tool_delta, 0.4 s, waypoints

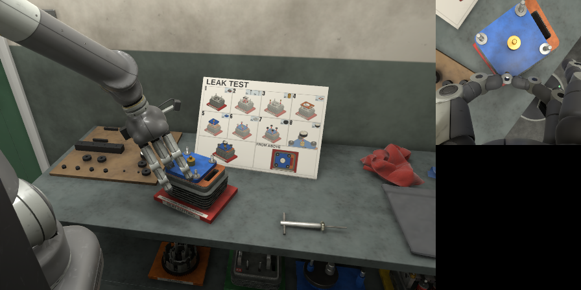R -139 483 717, 32 94 13, 37 0 -93, 13, tips 0 -21 158, 30 100 174, 0 15 160, -30 101 174. Base. Camera 622, 0 52 86, 100 0 0

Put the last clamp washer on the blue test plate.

R502500503500500500487t500502499i500501500m500496498r500500500 B500500500
